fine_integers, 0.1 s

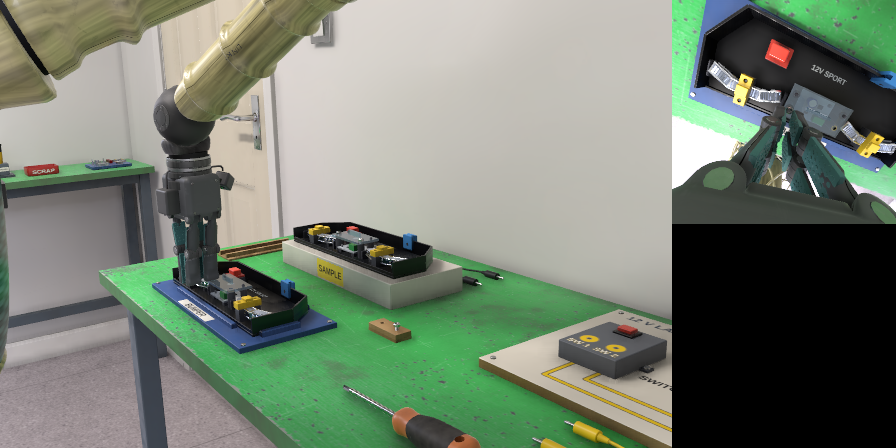R 462 93 58, 0 1 -100, 13 -99 -1, 8. Camera 106 -867 350, 52 83 -22, 84 -54 -4
46166,9350,5830,-31286,-2016,-56,783

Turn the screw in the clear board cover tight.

46394,10228,5817,-31008,4669,-73,1
